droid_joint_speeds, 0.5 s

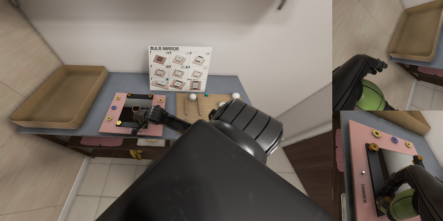R joints -2 22 -22 129 5 -82 26, 386 -158 46, 3 1 -100, 100 9 3, 11, tips 25 38 121, 23 63 124, 6 66 125, -10 43 56, -22 42 51. L joints 114 62 -73 111 86 -97 48, 441 275 450, 0 0 -100, -100 0 0, 96, tips 15 12 123, 21 -106 124, 4 -106 125, -13 -107 122, -28 -104 102. Torso joints 461. Base. Head -44 55. Camera 74 -48 619, 41 -40 -82, -69 -72 0

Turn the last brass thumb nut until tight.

[0.01, 0.00, 0.00, 0.00, 0.00, -0.01, 0.00, 0.63, -0.012, -0.012, 0.001, 0.000, 0.009, 0.001, 0.000, 0.003, 0.000, 0.000, -0.006, 0.013, 0.000, -0.004, 0.009, 0.00, 0.00, 0.00, 0.00, 0.00, 0.00, 0.00, 0.00, 0.000, 0.000, 0.000, 0.000, 0.000, 0.000, 0.000, 0.000, 0.000, 0.000, 0.000, 0.000, 0.000, 0.000, 0.000, 0.000, 0.000, 0.000, -0.002, 0.00, 0.00]
